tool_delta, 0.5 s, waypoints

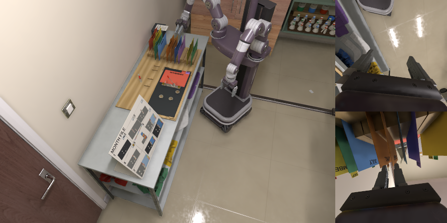R 1 1314 1775, -41 31 -86, 90 -2 -43, 20. L 350 1368 1144, 0 100 0, 65 0 -76, 94. Base. Camera 1482, -5 81 58, 100 6 0

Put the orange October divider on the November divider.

R569498505490504489500 L500500500499500500500 B500500500
